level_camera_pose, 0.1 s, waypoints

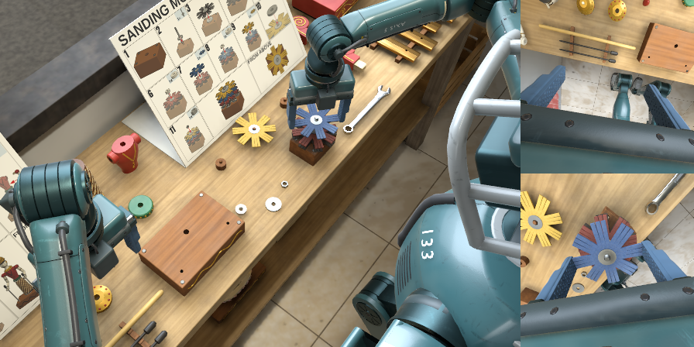R 125 854 705, 0 100 0, 98 0 18, 91. L -203 699 302, 0 100 0, 63 0 78, 110. Base. Camera 952, 1 83 56, 100 -2 0
R531714426500600500598500518091 L449675326500600500563500578110 B500500500

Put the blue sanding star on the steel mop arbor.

R531716426500600500599500517083
